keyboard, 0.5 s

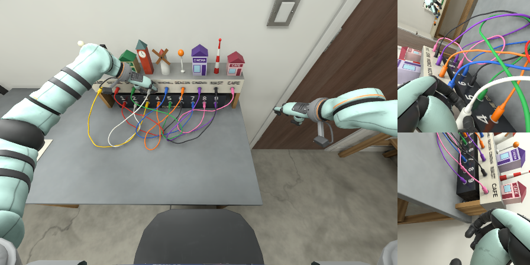R 316 375 311, 30 90 31, -72 0 70, 23, tips 13 15 90, 13 64 91, 5 37 62. L -212 386 464, 0 94 34, -100 0 -1, 2, tips 15 -27 90, 16 -47 91, 6 -38 52. Base. Head 0 46. Camera 503, 0 83 55, 100 0 0

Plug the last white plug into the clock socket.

R> x1 L> a1 f1 w8 x2
